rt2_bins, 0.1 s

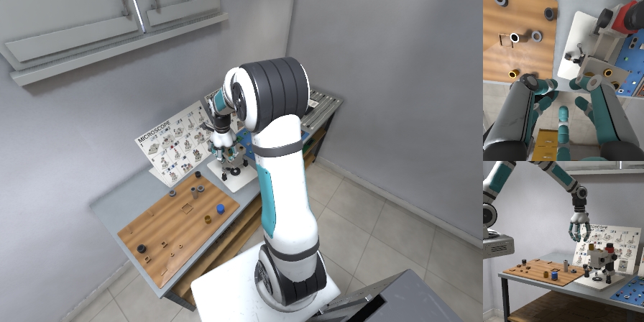R 578 -77 252, 2 -1 -100, -42 -91 0, 42, tips 0 -29 147, 28 -9 147, 17 23 146, -17 24 146, -28 -9 147. Base. Camera 11 149 904, 58 -31 -75, -48 -88 0

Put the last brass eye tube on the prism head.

0 118 141 120 128 128 143 187 128 128 128 128 128 128 128 128 128 128 128 128 128 128 128 128 128 128
